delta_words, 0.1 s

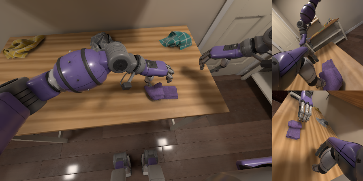R 335 419 329, 0 100 -1, -87 0 49, 29, tips 15 25 124, 21 69 125, 4 69 125, -12 70 121. L 98 411 248, 26 96 5, -95 26 -16, 64, tips 15 -7 124, 21 -86 125, 4 -86 125, -13 -87 121. Base. Head -6 63. Camera 1301, 0 89 45, 100 0 0

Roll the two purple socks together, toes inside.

R right 0 open 1t500500500m500501500 L left 7 up 1 tipaway 0 open 1t500500500i500501500m500500500r500500500 B500500500 E500499
